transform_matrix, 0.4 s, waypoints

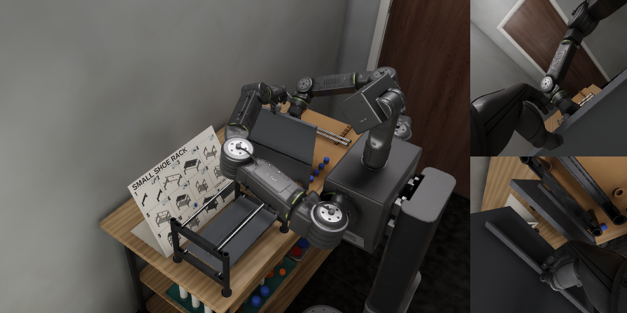R 490 -251 275, -3 100 5, -5 5 -100, 0, tips 13 34 104, 20 46 105, 6 46 106, -9 35 47, -18 35 43. L 490 -243 391, 0 -34 -94, -2 94 -34, 41, tips 9 -5 104, 18 -59 105, 3 -59 105, -8 -34 56, -18 -33 50. Base. Camera -205 983 1407, 44 -60 -67, -81 -59 0
right matrix: 0.999 -0.045 -0.030 0.490 0.032 0.046 0.998 -0.251 -0.044 -0.998 0.047 0.275; gripper: 0.000; thumb: 0.013 0.034 0.104; index: 0.020 0.046 0.105; middle: 0.006 0.046 0.106; ring: -0.009 0.035 0.047; little: -0.018 0.035 0.043
left matrix: -1.000 -0.022 0.003 0.490 -0.022 0.939 -0.343 -0.243 0.005 -0.343 -0.939 0.391; gripper: 0.041; thumb: 0.009 -0.005 0.104; index: 0.018 -0.059 0.105; middle: 0.003 -0.059 0.105; ring: -0.008 -0.034 0.056; little: -0.018 -0.033 0.050
base: 0.000 0.000 0.000

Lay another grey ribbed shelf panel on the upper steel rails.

right matrix: 0.959 0.185 -0.217 0.481 0.247 -0.161 0.955 -0.183 0.142 -0.969 -0.200 0.298; gripper: 0.001; thumb: 0.020 0.072 0.076; index: 0.015 0.026 0.093; middle: 0.003 0.022 0.090
left matrix: -0.978 -0.202 0.055 0.464 -0.208 0.911 -0.355 -0.087 0.022 -0.358 -0.933 0.405; thumb: 0.009 -0.006 0.104; index: 0.018 -0.060 0.105; middle: 0.003 -0.060 0.105; ring: -0.009 -0.034 0.055
